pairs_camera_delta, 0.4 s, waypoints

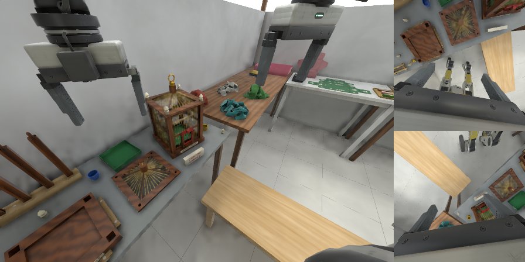R 199 -126 306, 0 79 62, -95 19 -24, 110. L -174 -36 269, 0 79 62, 95 -19 24, 110. Base. Head -18 38. Camera 573, 0 -79 -62

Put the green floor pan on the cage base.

R: position x=-2 y=+0 z=+1 rotation rx=-0.1 ry=+0.1 rz=-0.1 | L: position x=-1 y=+0 z=+0 rotation rx=-0.1 ry=+0.1 rz=-0.1 | base forward=+51 left=+4 turn_left=+10.3
